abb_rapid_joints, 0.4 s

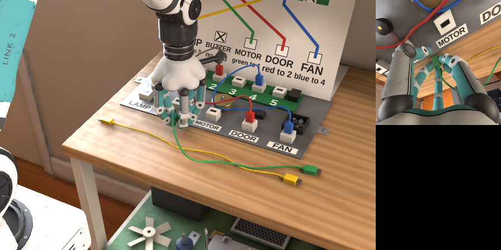R joints 5 30 107 -1 48 171, 554 -45 850, -8 0 -100, -99 -7 8, 33, tips 0 -37 148, 14 -4 149, 11 15 147, -11 15 147, -15 -5 149. Torso joints 613. Base. Camera -264 -532 1583, 68 39 -62, 47 -88 -4
MoveAbsJ [5.0,29.5,107.0,-0.8,48.0,171.4], vmax, fine, tool0;
g_MoveTo 33.1;
Set_thumb [0.0,-36.6,147.9];
Set_index [14.0,-3.6,149.4];
Set_middle [10.8,15.3,146.8];
Set_ring [-10.6,15.0,146.8];
Set_little [-15.4,-4.8,149.3];
Set_torso [613.0];
Set_base [0.0,0.0,0.0];

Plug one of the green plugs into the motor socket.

MoveAbsJ [5.0,27.8,109.3,-0.3,43.4,171.1], vmax, fine, tool0;
g_MoveTo 30.8;
Set_thumb [0.0,-32.5,146.8];
Set_index [11.0,-2.6,148.5];
Set_middle [10.8,15.1,146.8];
Set_ring [-10.6,14.8,146.8];
Set_little [-13.0,-5.1,148.4];
